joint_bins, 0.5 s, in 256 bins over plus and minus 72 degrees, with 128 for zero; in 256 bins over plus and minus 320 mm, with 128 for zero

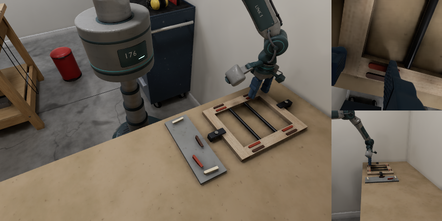R joints -32 74 67 -2 41 -135, 598 349 40, -1 -4 -100, -19 -98 4, 60. Torso joints 408. Base. Camera 892 -312 628, -57 37 -73, 58 81 -5

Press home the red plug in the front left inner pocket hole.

127 132 122 129 129 128 171 128 128 128 128
